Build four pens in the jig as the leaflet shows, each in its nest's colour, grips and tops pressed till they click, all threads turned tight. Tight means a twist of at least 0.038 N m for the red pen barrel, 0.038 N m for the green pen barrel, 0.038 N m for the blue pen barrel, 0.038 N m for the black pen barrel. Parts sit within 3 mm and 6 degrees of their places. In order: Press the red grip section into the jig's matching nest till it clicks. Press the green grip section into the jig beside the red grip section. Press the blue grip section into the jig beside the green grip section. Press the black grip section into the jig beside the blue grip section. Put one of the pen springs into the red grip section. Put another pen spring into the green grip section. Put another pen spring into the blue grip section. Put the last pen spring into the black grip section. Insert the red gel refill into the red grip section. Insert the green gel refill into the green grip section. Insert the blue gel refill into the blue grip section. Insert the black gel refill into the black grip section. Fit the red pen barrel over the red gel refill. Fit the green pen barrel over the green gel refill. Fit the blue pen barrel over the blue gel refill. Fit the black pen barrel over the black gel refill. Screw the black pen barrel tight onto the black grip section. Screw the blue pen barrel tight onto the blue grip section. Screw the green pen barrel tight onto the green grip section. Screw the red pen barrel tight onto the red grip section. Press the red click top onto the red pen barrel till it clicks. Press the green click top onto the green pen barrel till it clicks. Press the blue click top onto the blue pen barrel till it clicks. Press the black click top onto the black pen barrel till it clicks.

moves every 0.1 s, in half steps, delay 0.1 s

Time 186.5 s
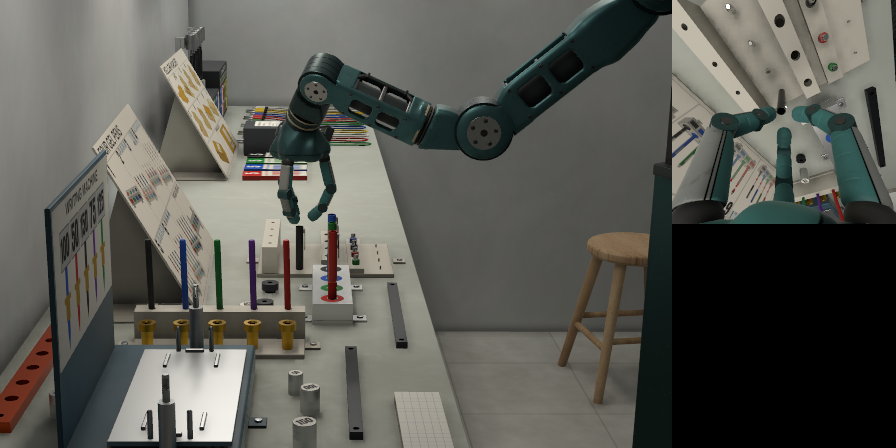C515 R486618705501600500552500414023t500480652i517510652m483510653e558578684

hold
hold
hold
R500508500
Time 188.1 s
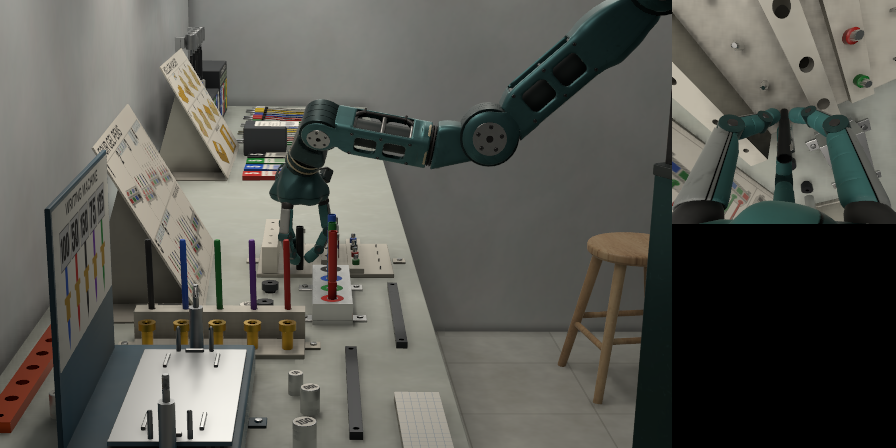C515 R485636706500600500552500414012t500487653i513508653m488507653e560580684

R500502500t500501499i498499499m502499499
Rt500504497i494496496m506496496
R500504500
hold
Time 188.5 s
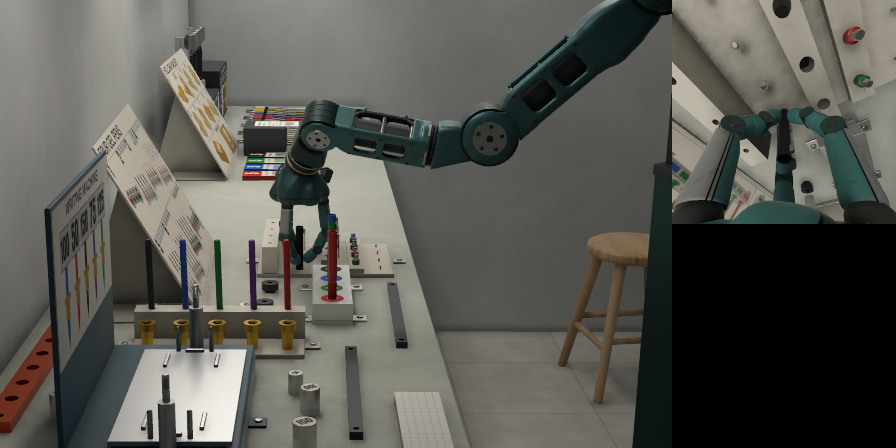C515 R485636706500600500552500414009t500488652i511507653m489506653e560580684

hold
hold
R500492500
R500480500
R500460500
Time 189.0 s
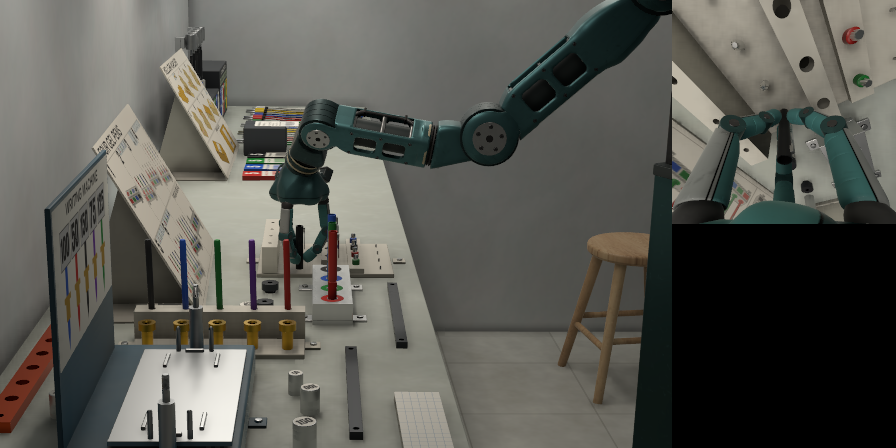C515 R485634706500600500552500414009t500488652i511507652m489506653e560580684

R500442500
R501426496
R504418493
R514414479
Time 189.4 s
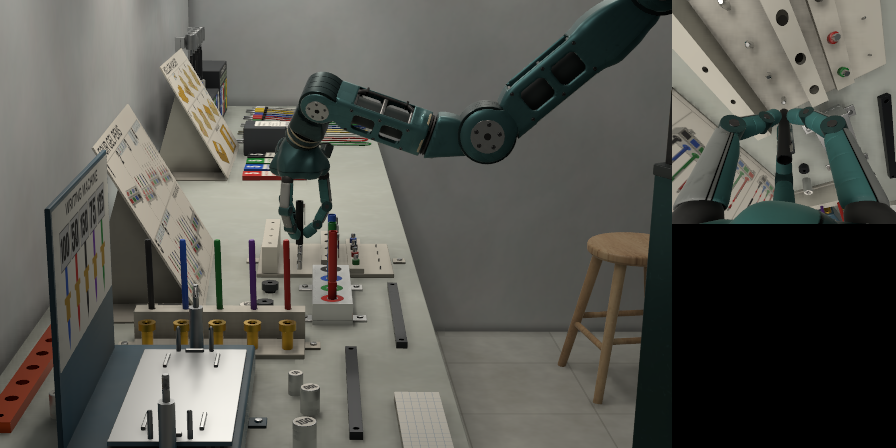C515 R486620705500600500552500414009t500488652i511507652m489506653e559579684

R525418461
R536430441
R544446429
R544466429
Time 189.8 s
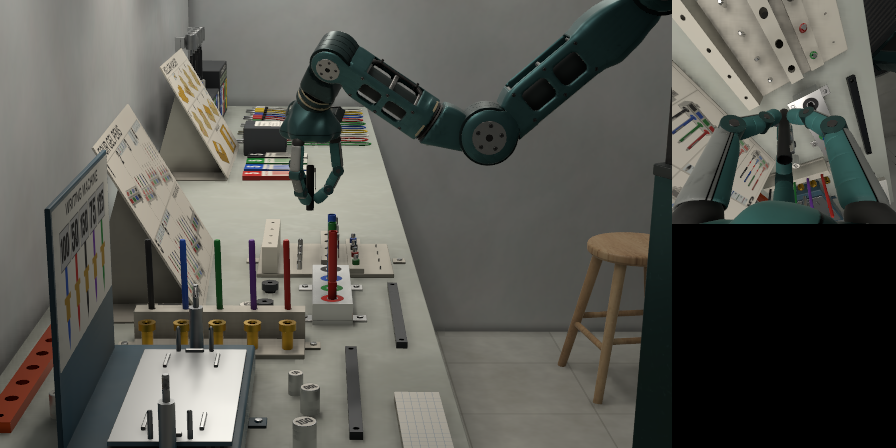C515 R491607696499600500552501414009t500488652i511507652m489506653e559579681

R539484438
R526502457
R515512475
R506512491
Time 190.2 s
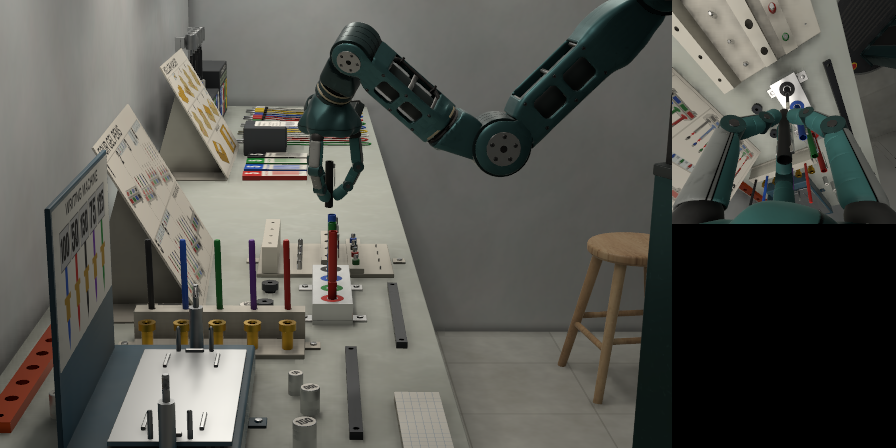C515 R498604684500600500552501414009t500488652i511507652m489506653e563582674

R502508499
hold
Ri495497497m506495496
Rm506495496
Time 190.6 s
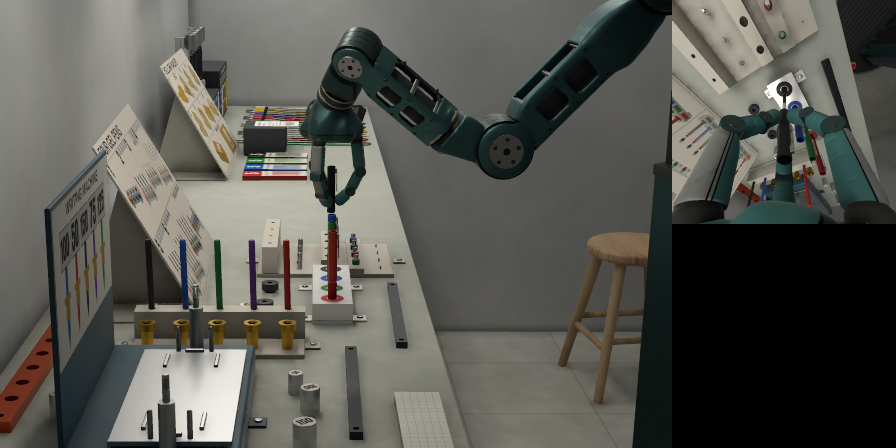C515 R498605684500600500552500414009t500488652i511507652m489506653e563583674

Rm505495497
Rm505496497
R500502500m505495497
R502506501m505495497
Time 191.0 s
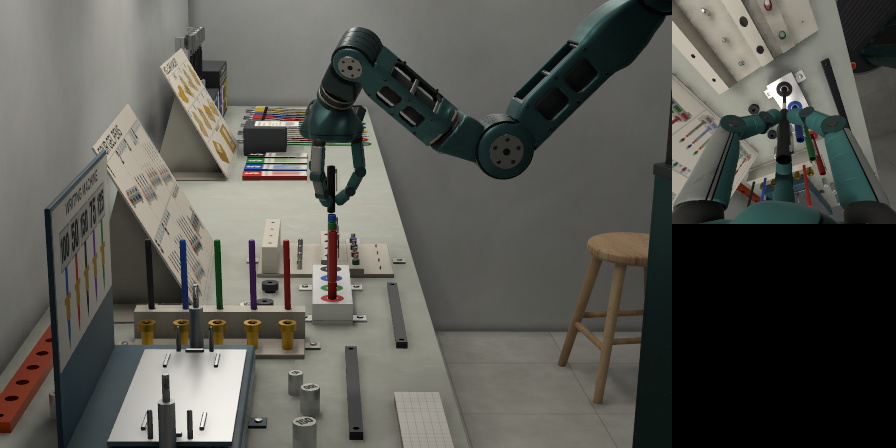C515 R498606684500600500552500414009t500488652i511507652m489506652e563583674

R502514501m505495497
R502522501m505495497
R500532500i496497498m505495497
R500542500i496497498m505495497
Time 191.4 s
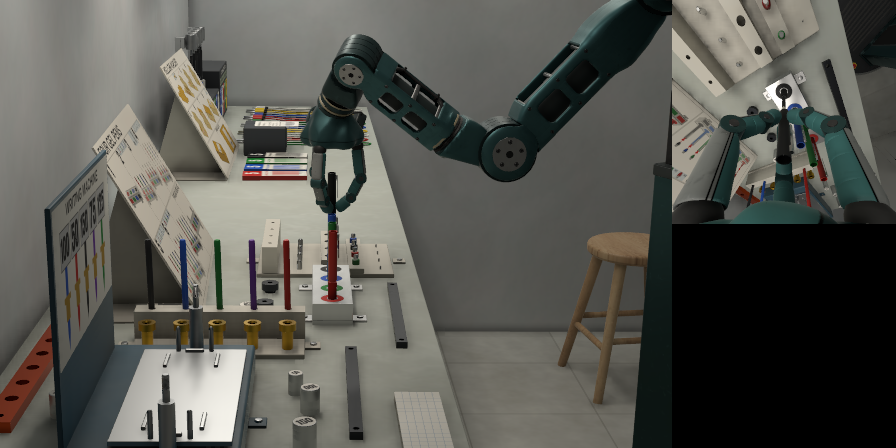C515 R499610684500600500552500414009t500488652i511507652m489506652e565584674

R500548500i496496498m505495497
R500546500i495496498m505495497
R500536500i495496498m505495497
R500526500i495496497m505495497
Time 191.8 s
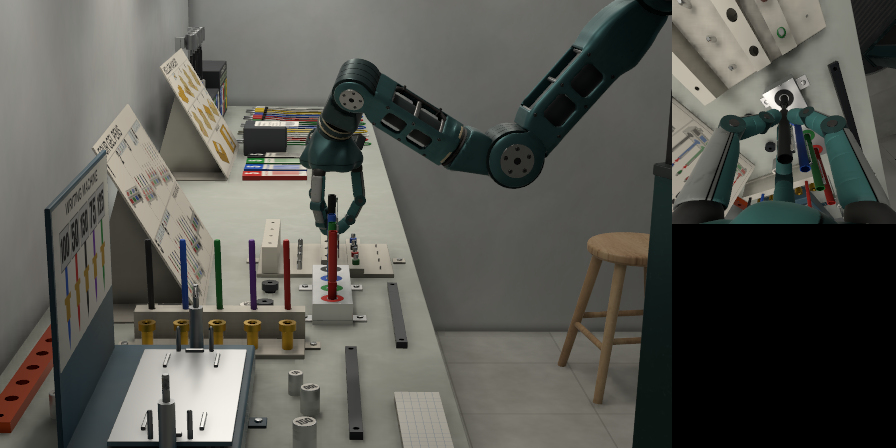C515 R499618684500600500552500414009t500488652i512507653m489506652e568587674

R500516500i495496497m505495497
R500510500i496496497m505495497
R500508500i496496498m505495497
R500506500i496496498m505495497
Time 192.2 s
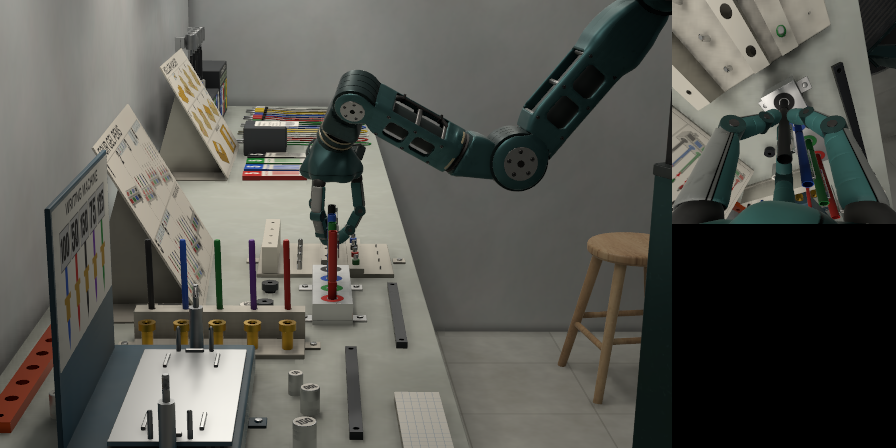C515 R499622684500600500552500414009t500488652i511507652m489506652e569588674

Ri496496498m505495497
Ri495496497m505495497
Ri495496497m505495497
Ri496496497m505495497
Rt500503499i497497498m504496498
Rt500501499i499499499m501499499
Rt500499500i501500500m499500500
Rt500499500i501501500m499501500
Rt500498500i502501500m498501500
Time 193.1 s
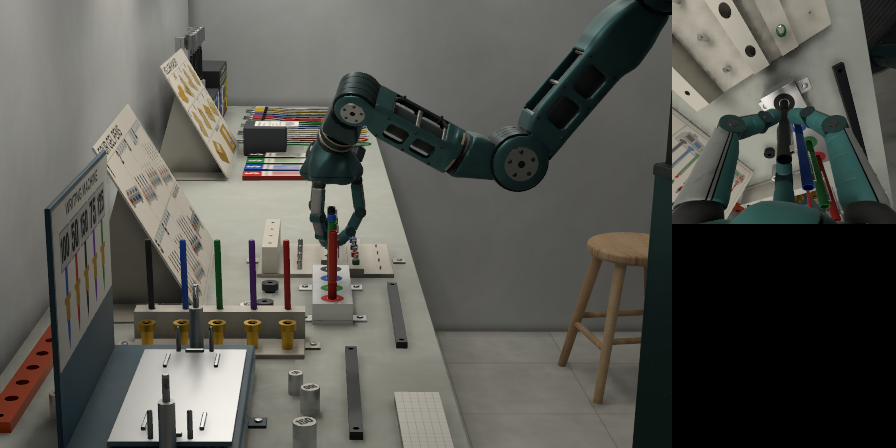C515 R499622684500600500552500414012t500486652i513508652m488507653e569588674

Rt500497500i502501500m498501500
Rt500495500i504502500m495503500
hold
Rt500497500
hold
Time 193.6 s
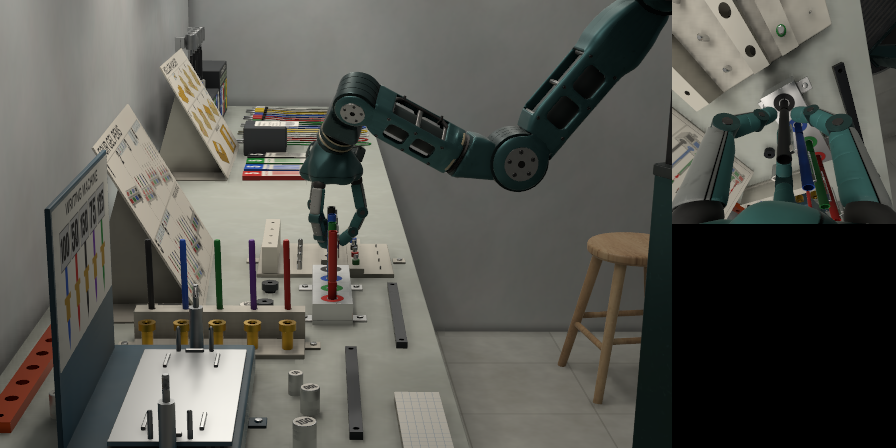C515 R499622684500600500552500414022t500481652i517510652m483510653e569588674

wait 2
R500496500
R500486500e502488501
R500472500e502472501
R500458500e500460500
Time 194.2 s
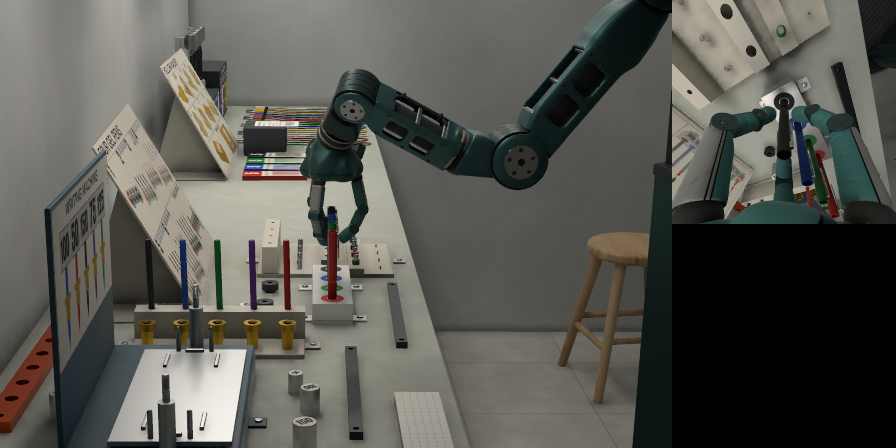C515 R498619684500600500552500414023t500480652i517510652m483510653e569585674

R502448501e498456501
R500448500e498456501
R500454500e499456502
R500458500e500456500
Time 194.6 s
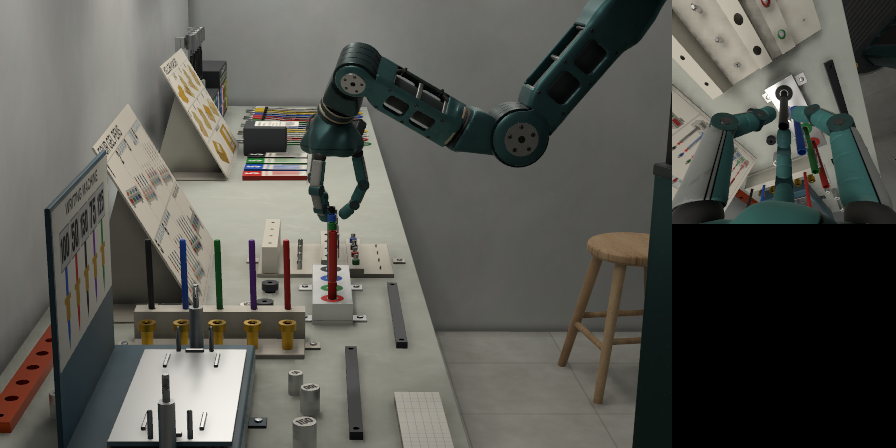C515 R499609684500600500552500414023t500480652i517510652m483510653e569576674

R500458500e502458501
R500460500e500458500
R500458500e500458500
R500458500e500458500
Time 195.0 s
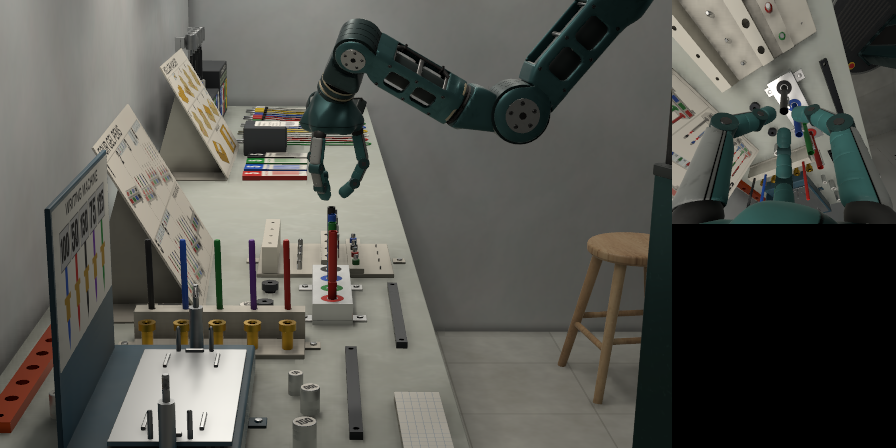C515 R499600684500600500552500414023t500480652i517510652m483510653e569567674

R500458500e500458500
R500460500e502458501
R500466500e504458501
R500480500e504470501
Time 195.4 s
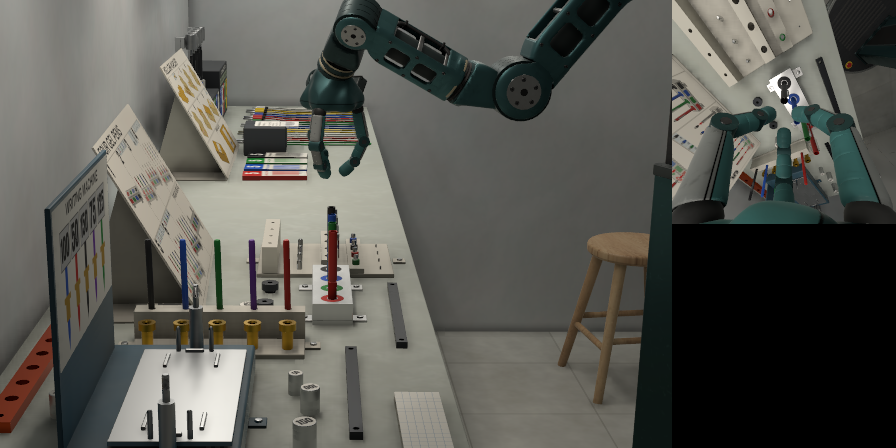C515 R499593684500600500552500414023t500480652i517510652m483510653e569560674

hold
hold
hold
hold
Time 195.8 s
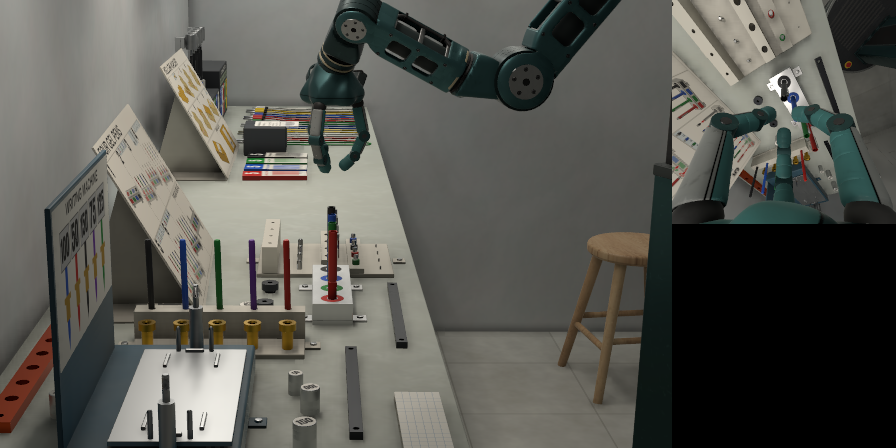C515 R498591684500600500552500414023t500480652i517510652m483510653e569557674

hold
R500508500500486500500
R500520500500470500500
R502542501500454500500
R502560501500444500500
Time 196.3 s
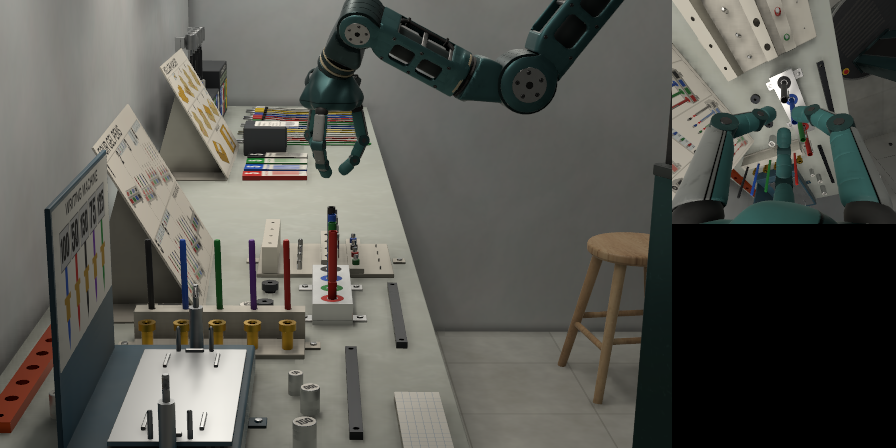C515 R498594684500600500563500422023t500480652i517510652m483510653e571558675

R502570501500440500500
R500566500499440502500
R500552500499438502500
R500532500499442502500t500502500i498499500m503498500
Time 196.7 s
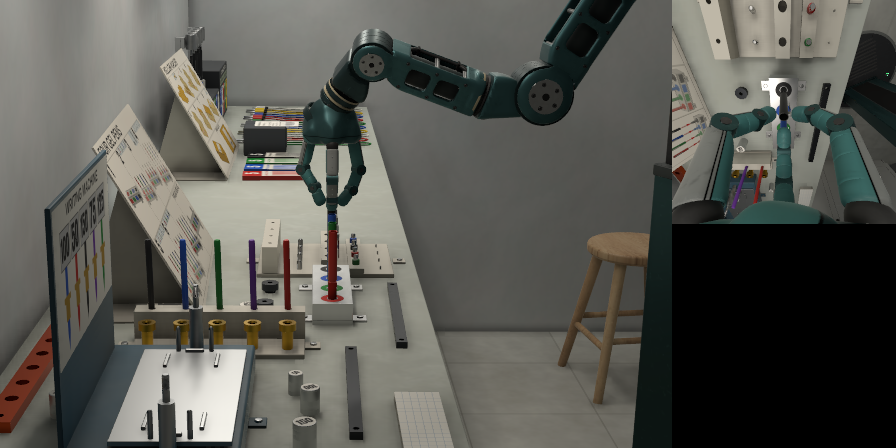C515 R499608684500600500590500456023t500480652i517510652m483510653e578563677

R500514500499460502500t500505500i496498500m505497500
R499504502500480500500i496498500
R500500500498492499500t500505500i496497500m505497500
Rt500505500i495497500m505497500
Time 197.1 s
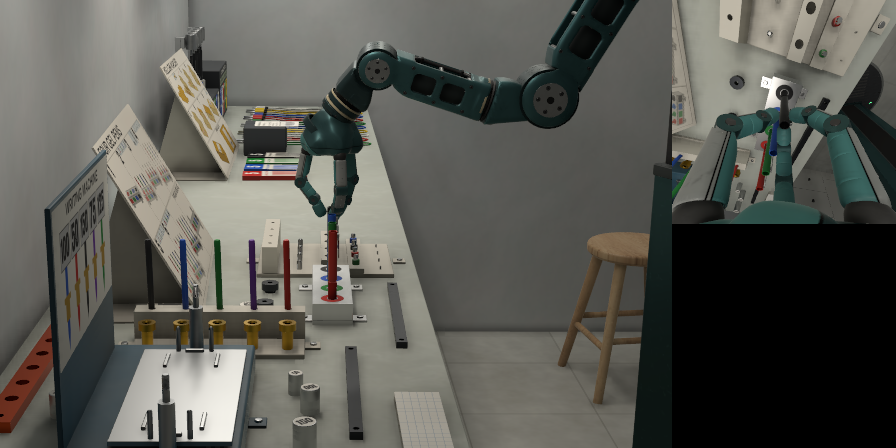C515 R498611684500600500598500479014t500485652i514508653m487507653e581564679

R500500500500500500500t500505500m505497500
Rt500501499i497499498m503498498
Rt500504497i493496495m507496495
R500500500500506500500t500506496i491495494m510494493
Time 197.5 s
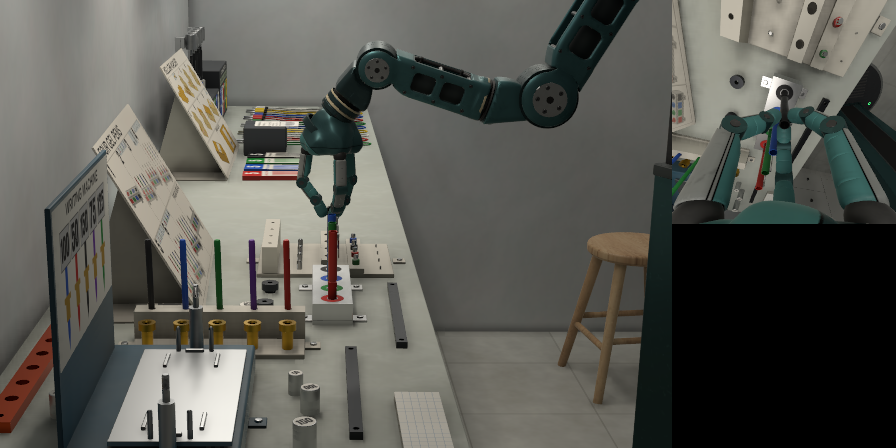C515 R498611684500600500598500480009t500487652i512507653m489506653e581564679

R500500500500538500500t500505498i493496497m507496496
R502500501500576500500
R500498500500604500500
R500500500500616500500t500506497i493496496m508495496
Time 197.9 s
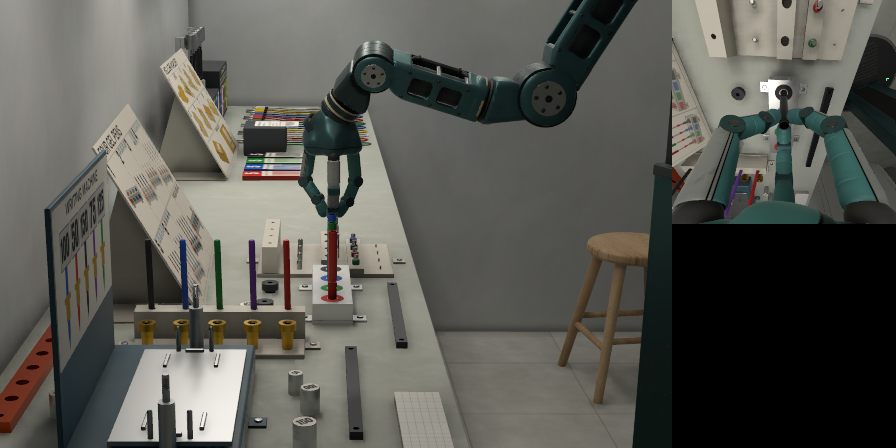C515 R499611684500600500579500439009t500487652i511506653m490506653e578562677

R498500499500624500500i492495495m509495495
R498500499500626500500t500507496m510494494
R498498499500626500500
R498498499501624498500t500505498i493496497m507496496
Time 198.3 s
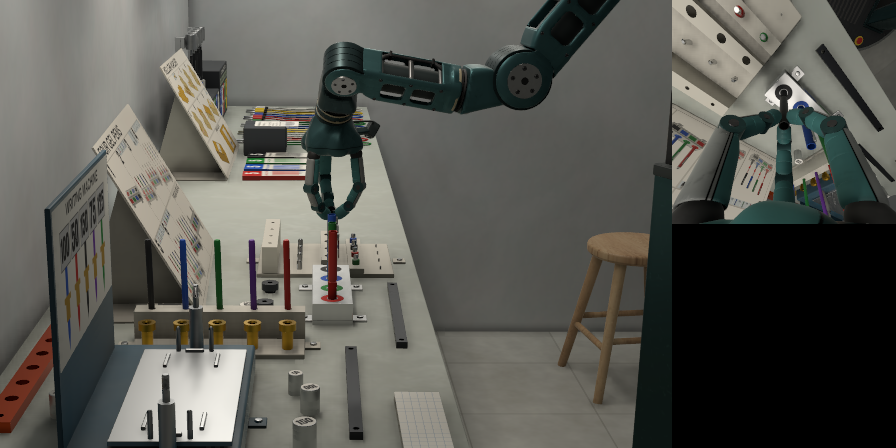C515 R499611684500600499503499400008t500488652i511506652m490506652e565553673

R498498499501624498500t500502499i498499499m502499499
R500498500501610498500t500499500i501500500m499500500
R502498501502542501500t500499500m499501500
R500498500500462500500t500498500i501501500m498501500
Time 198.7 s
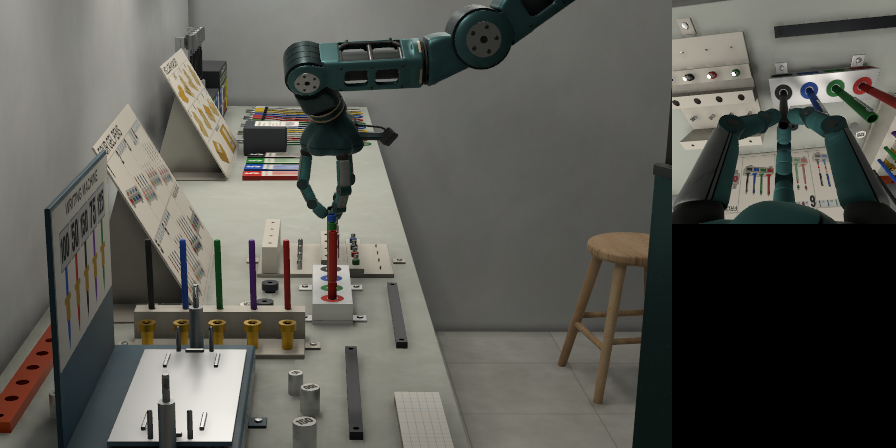C515 R498611684500600500440500420011t500486652i513507653m489507653e553540674

R501502498500406500500t500498500i502501500m498501500
R502500501500384500500t500495500i504502500m495503500
R504500501500378500500
R502500501500376500500
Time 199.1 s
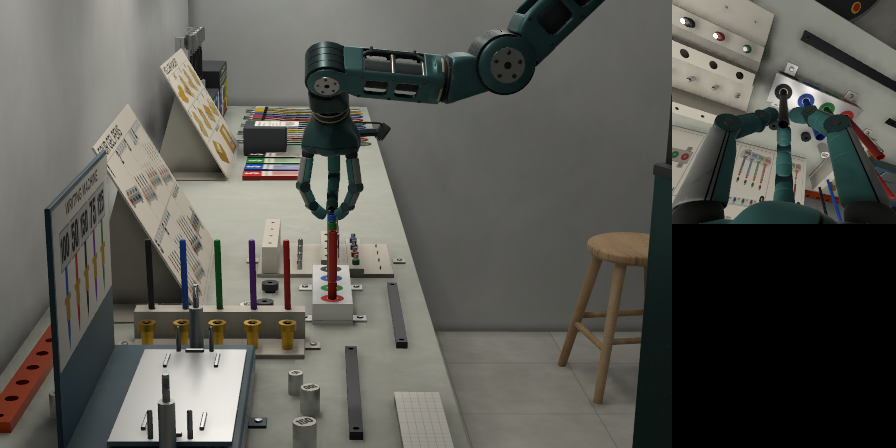C515 R498611684500600500500500400018t500482652i515509652m486508653e562550673

R502502501500374500500
R501502502499376502500
R501500502499376502500
R501498502501384502500t500503500i497499500m503498500
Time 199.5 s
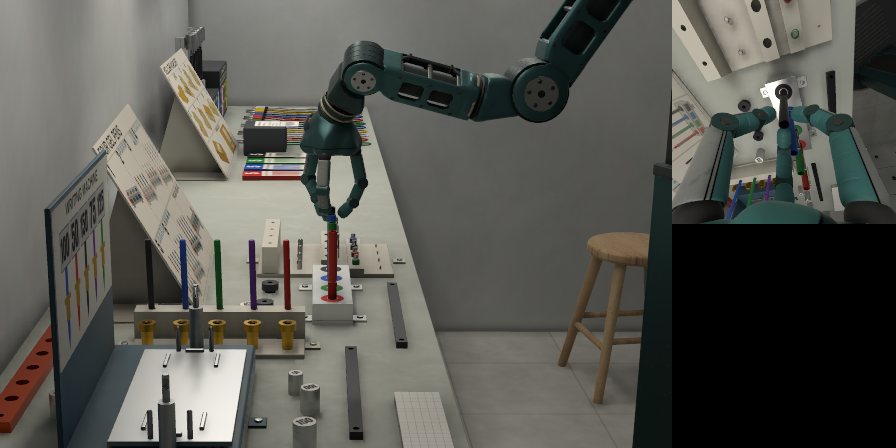C515 R499611684501600499584499445022t500480652i516509653m483510653e578563677

R499498502501420502500t500505500i496497500m505497500
Rt500505500
R500502500500528500500t500505500i495497500m505497500
R502502501499574498500t500505500i495497500m503498500
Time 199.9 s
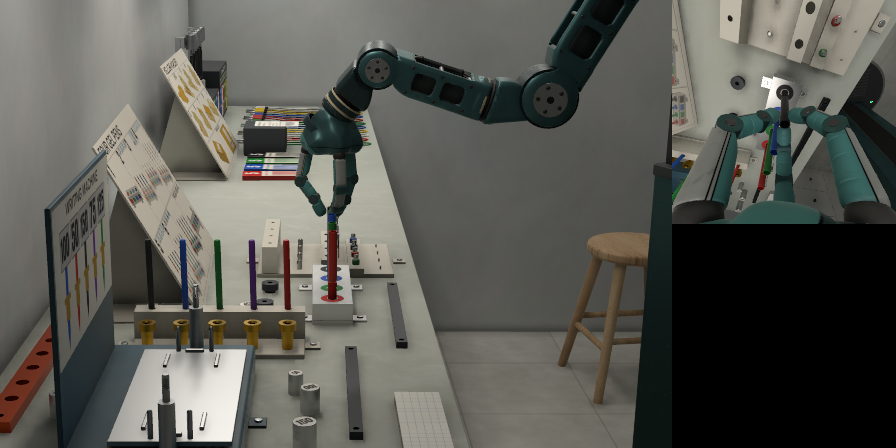C515 R499611684500600500595500470012t500486652i512507653m487507653e581564679

R501502498498604499500t500503500i495497500m501500499
R500500500500618500500t500503498i496498497m505497497
R500502500502624499500t500506496i492496494m509495494
R498502499501626498500t500508495i491495493m511494494
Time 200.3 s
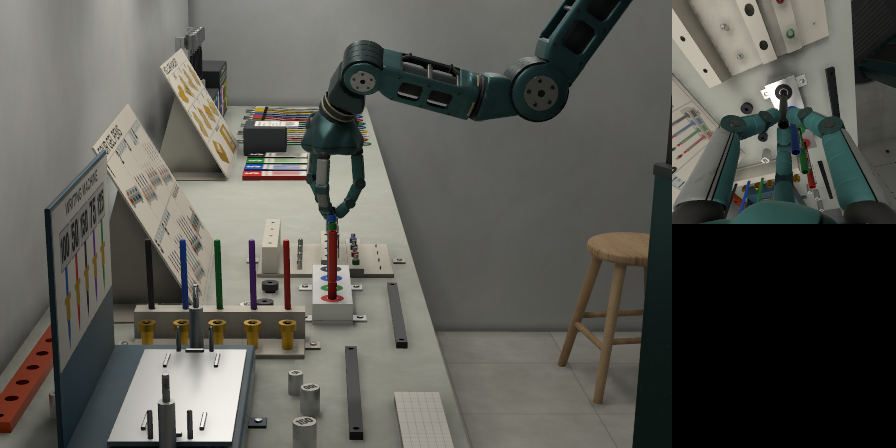C515 R499611684500600499545499411009t500487652i510506652m489507652e572559674

R498500499500626500500i491495495
R498498499500626500500t500505498i494496497m507496497
R498498499501624498500t500502499i498499499m502499499
R499498502501610498500t500499500i501500500m499501500
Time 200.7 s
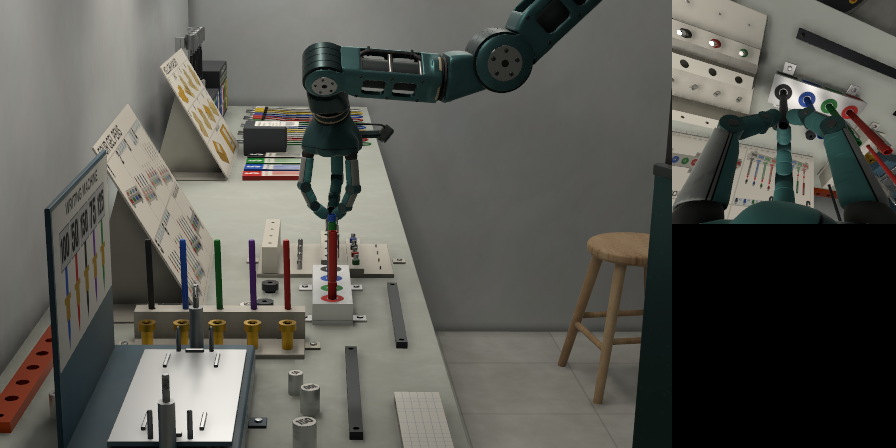C515 R498611684500600499459499409009t500487652i511506652m489506652e557545673

R501498502502542499500t500499500m498501500
R502498501500462500500t500498500i501501500m498501500
R501500498500406500500t500498500i501501500m498501500
R502500499500384500500t500496500i503502500m497502500
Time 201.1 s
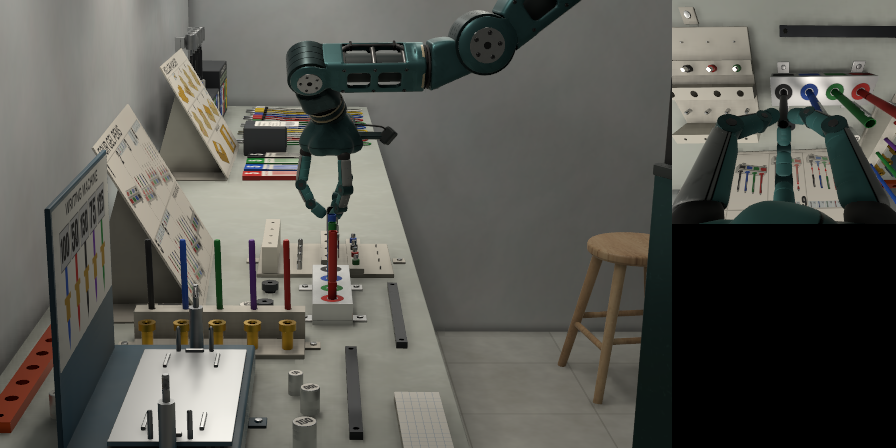C515 R498611684500600499467500406014t500484652i512507652m487507652e558547673

R502500501500376500500
R501502502500374500500i503502500m498501500
R501500502499374502500m498501500
R502500501499376502500
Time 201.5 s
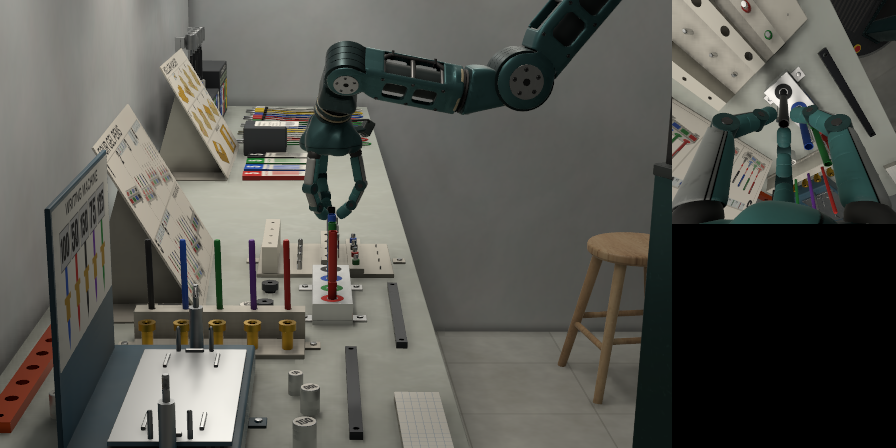C515 R498611684501600499553499415020t500481652i516509652m484509652e573559675

R502500501501376502500
R501500502501384502500t500503500i497499500m502499500
R501500502501422502500t500505500i496497500m504498500
R499500502500464500500t500505500
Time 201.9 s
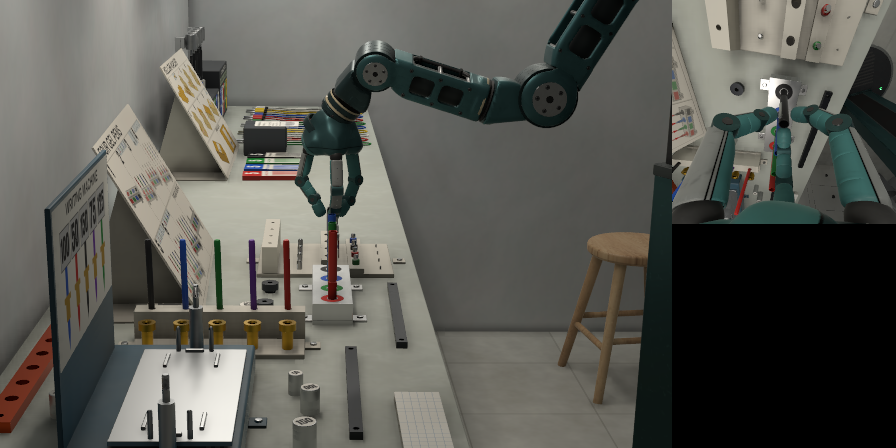C515 R499610684500600500597500475017t500484652i514508653m485509652e581564679

R500502500500488500500t500505500i495497500m504498500
Rt500501500i495497500m504498500
Rt500499500i499500500
R502500501t500502499i497498498m501500499
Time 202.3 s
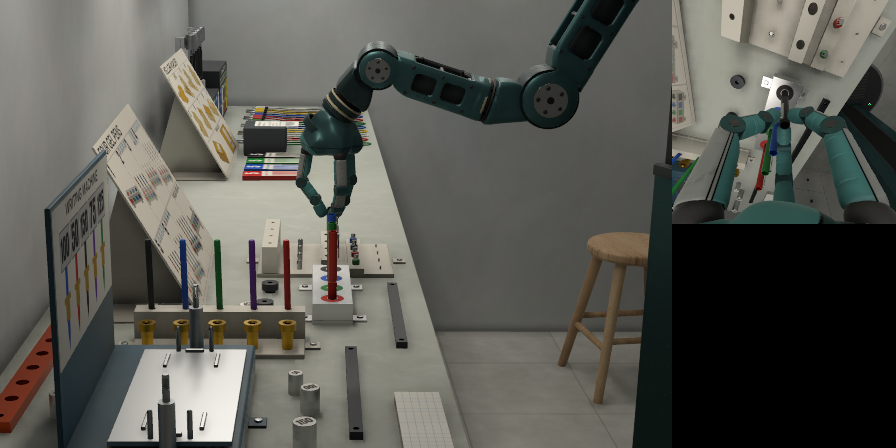C515 R498611684499600500598501480011t500486653i512507654m489507653e581564679

R500500500499508498500t500506497i493496496m504497497
R500502500499538498500t500509496i489493494m508495495
R500500500500574500500t500506498i492495496m506496497
R501500498502604501500
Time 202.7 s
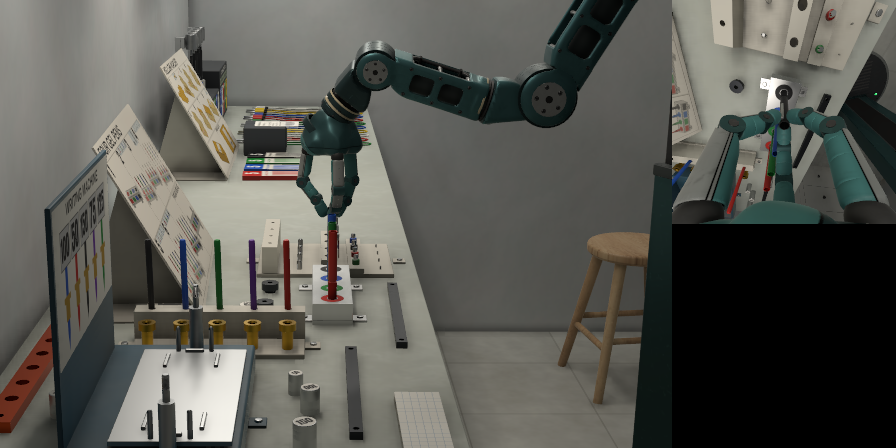C515 R499611684500600499590499456008t500488652i511506653m489506652e579563678

R501500498500618500500t500506498i492495496m507496497
R499500498500624500500t500507497i491494495m508495496
R498500499500626500500t500508496i490494494m508495495
R498500499501624498500m508495495
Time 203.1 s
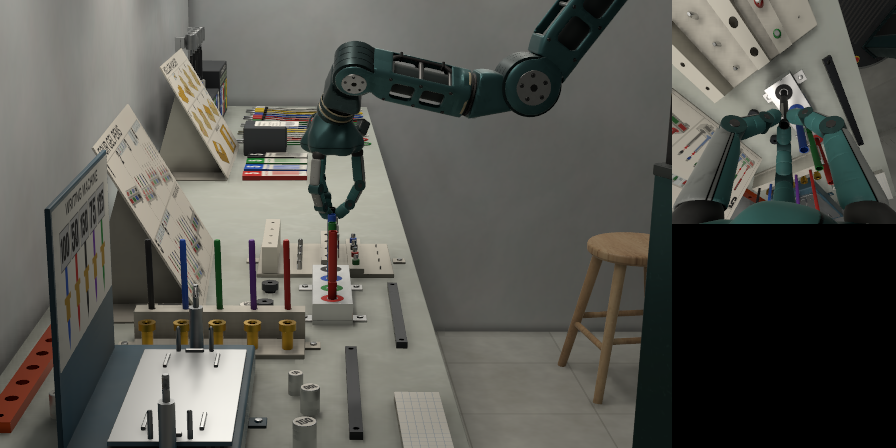C515 R499611684500600499535500407008t500488652i511506653m489506652e572559674

R499500498501626498500t500506498i492495496m506496497
R499500498501626498500t500502499i497498499m502499499
R500498500500612500500t500499500i501500500m499500500
R500498500499542498500t500499500i501501500m499501500
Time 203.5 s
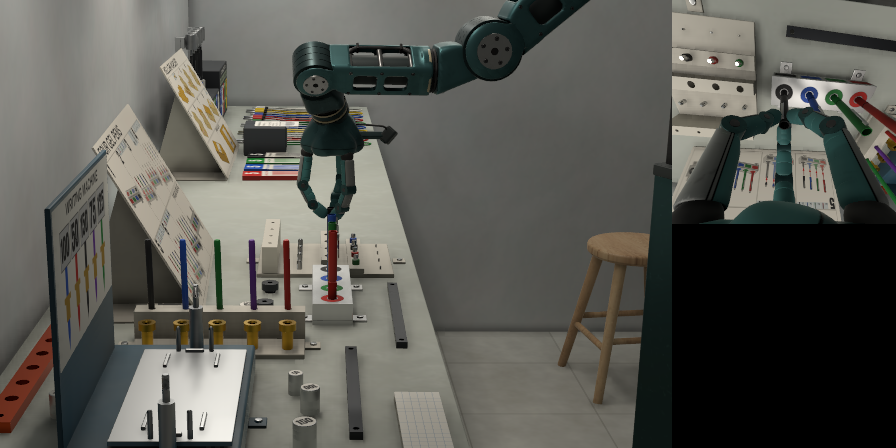C515 R498611684499600501443500418010t500487653i512507653m489507652e554542674

R500500500499462498500t500498500i502501500m498501500
R501500498498408499500t500498500m498501500
R502500499499384502500t500495499i505503499m495503500
R502500499500376500500i504502499m496502500
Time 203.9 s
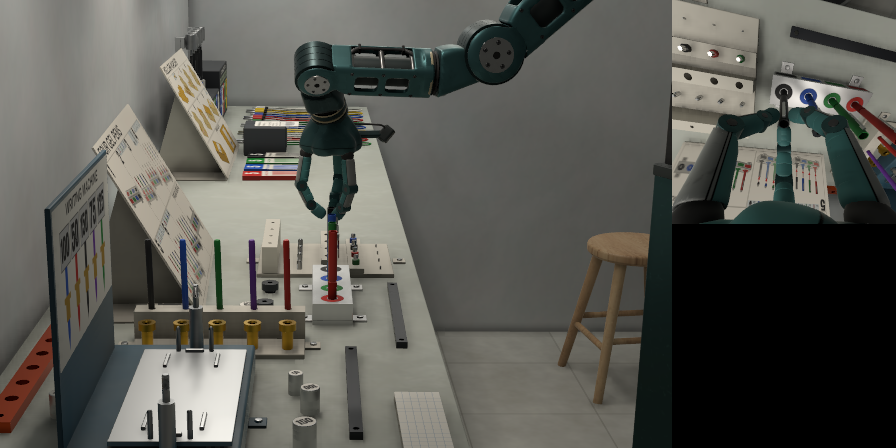C515 R498611684500600499477499403014t500485653i513508653m487508652e558547673

R502500501500374500500t500497500
R502500501500376500500
R501502502500376500500
R502500501499376502500
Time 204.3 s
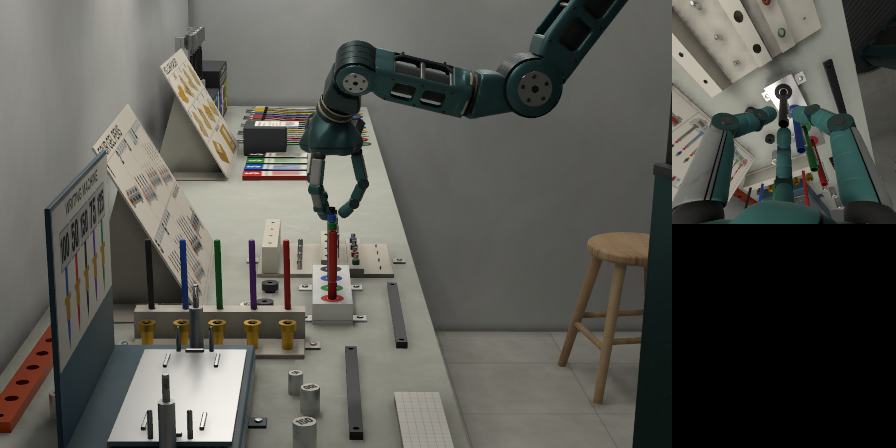C515 R499611684501600499570499429022t500481652i517510652m484510652e576561676

R501500502499382502500t500503500i498499500m501499500
R499500502501420502500t500505500i496498500m503498500
R498500501501470502500t500505500
R500500500500528500500t500505500i496498500m503498500
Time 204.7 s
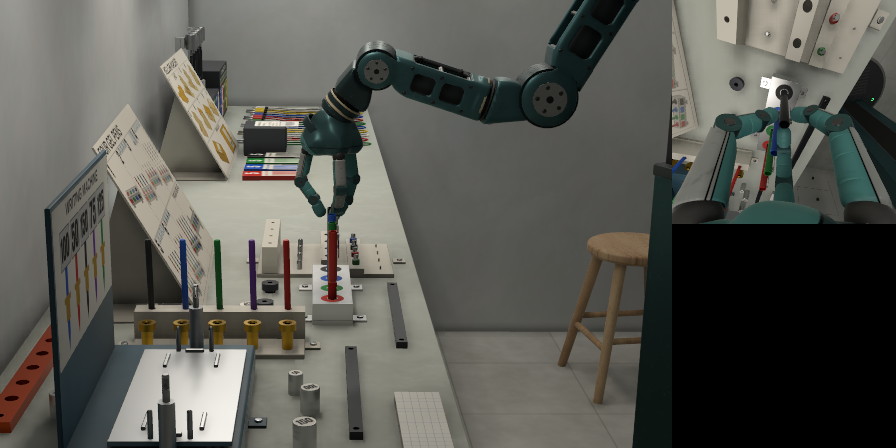C515 R498611684500600500597500478015t500485653i514508652m486508652e581564679

R502502501498574499500t500505500i496498500m504498500
R501500498500604500500t500505500i499500500
R501500498500618500500t500500499m504498501
R501500498501626498500t500504498i495497498m503498498
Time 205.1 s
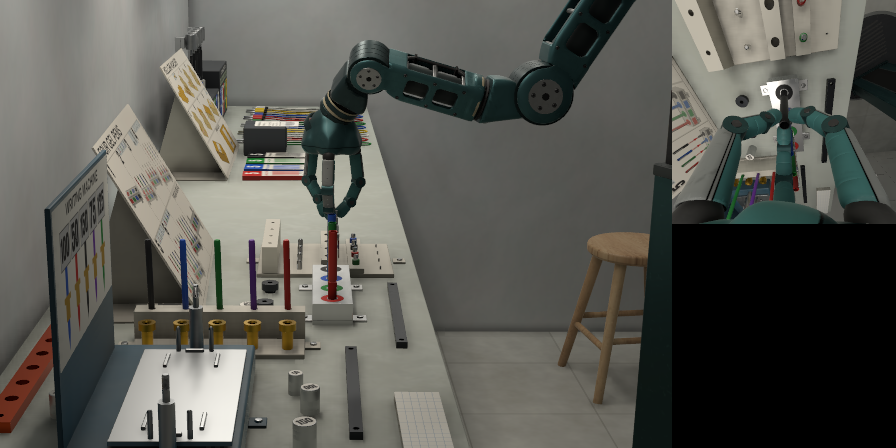C515 R499611684500600500572500431011t500488653i513508653m488507653e578562677

R500500500501626498500t500507496i490494495m507496495
R498500499501626498500t500510495i489493494m508495494
R498500499501626498500t500506497i493496496m506496496
R498498499501626498500t500501499i498499499m502499499
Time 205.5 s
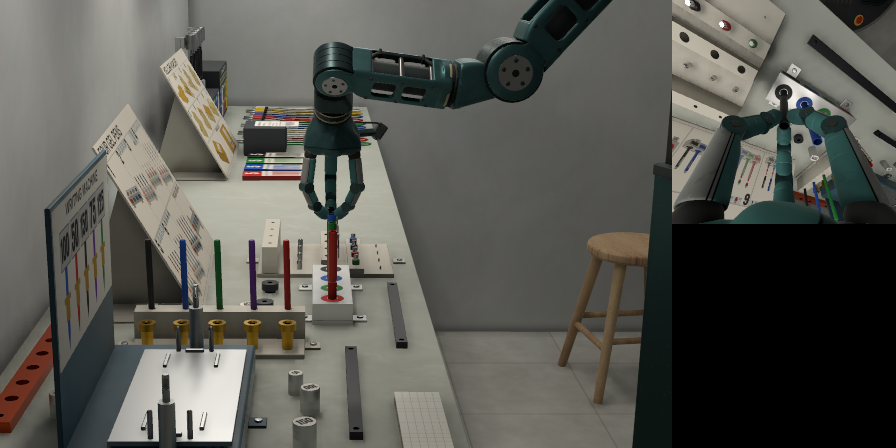C515 R498611684499600499492499400008t500489652i511506652m489506652e565553673

R500498500502614499500t500499501i502501501m499500501
R500498500502542499500t500498501i502501501m498501501
R500498500501462498500t500498500i503501500
R501500498498408499500t500497499i503501499m497502500
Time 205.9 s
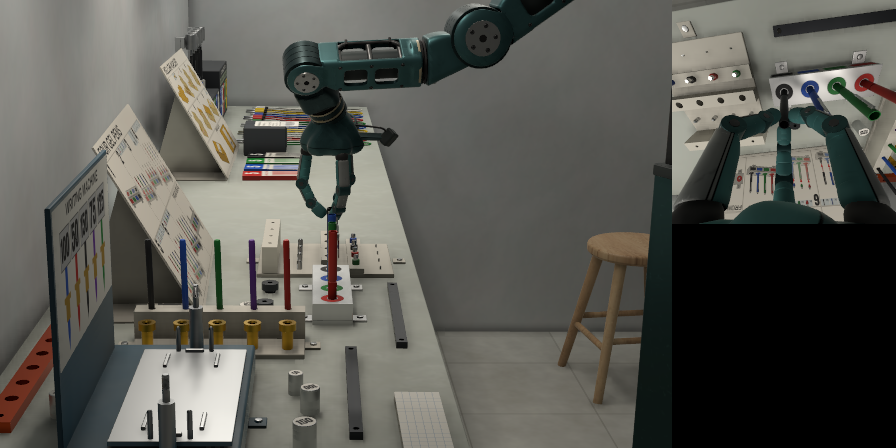C515 R498611684500600500451500413014t500485653i514508653m487507653e555543674

R502498499500386500500t500494499i505503500m496503500
R504500501500376500500i503501500
R504500501500374500500t500497500
R501500502500376500500
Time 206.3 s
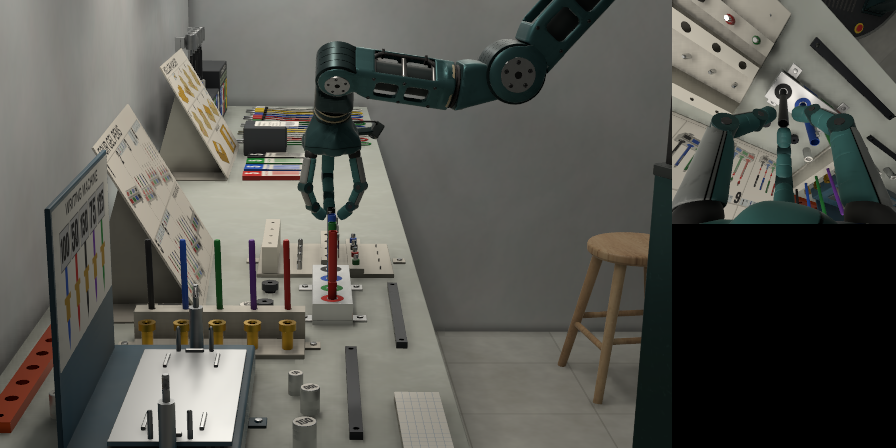C515 R498611684500600499522499402023t500480652i517510653m484509653e566554673

R500500500502376501500t500501500
R500500500501376502500
R501500502499384502500t500503500i498499500m503498500
R501500502499420502500t500505500i496498500m505497500
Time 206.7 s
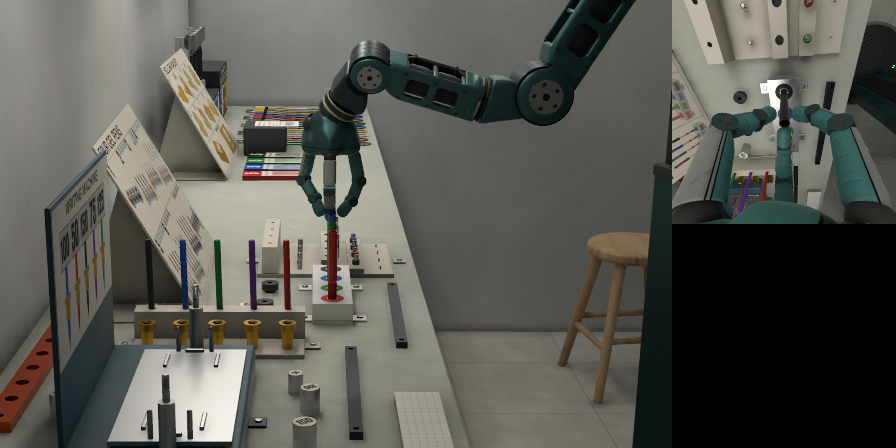C515 R499611684501600500593499464021t500481652i517510652m484509653e580564678

R499500502499462502500t500505500i496498500
Rt500505500i496497500m505497500
Rt500505500i496497500m503498500
Rt500505500i495497500m501500499
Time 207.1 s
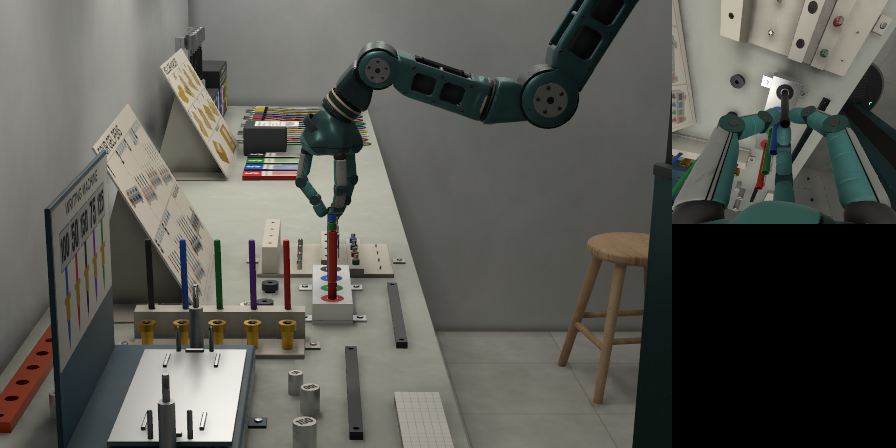C515 R498611684500600500598500480011t500487653i513507653m488507654e581564679

Rt500502499i497498498m505497497
Rt500505497i493496495m509495495
hold
Rt500505497
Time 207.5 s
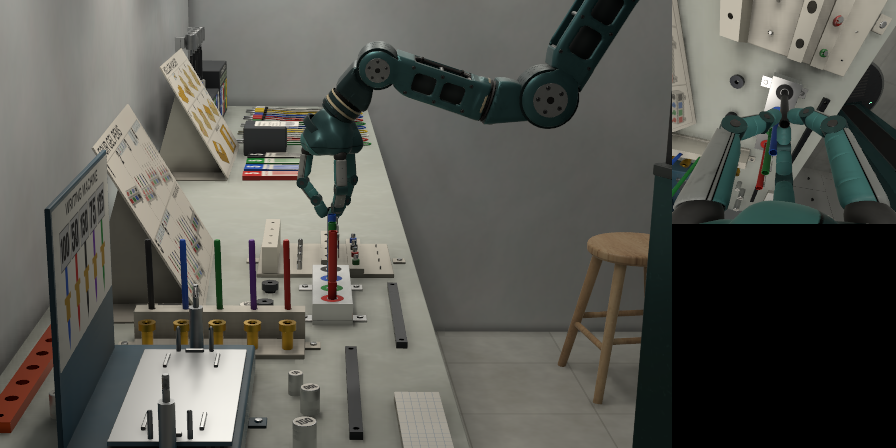C515 R498611684500600499598500480009t500488653i511507652m489506652e581564679

Ri494497497m506496497
hold
hold
R502500501501538498500
R502500501501578498500
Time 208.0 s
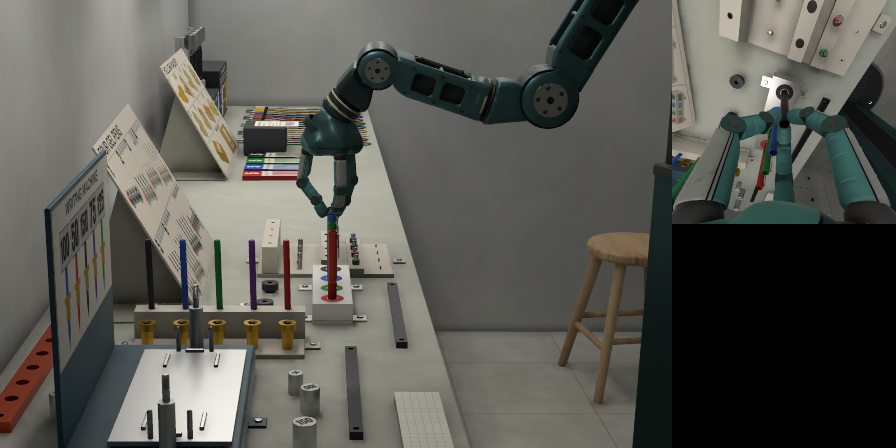C515 R499611684500600499596499471009t500488652i511507652m489506652e580564679

R500500500500606500500
R500500500502618501500t500507496i493496496m507496496
R500500500502626501500i492495496m508495496
R500500500500626500500t500508496
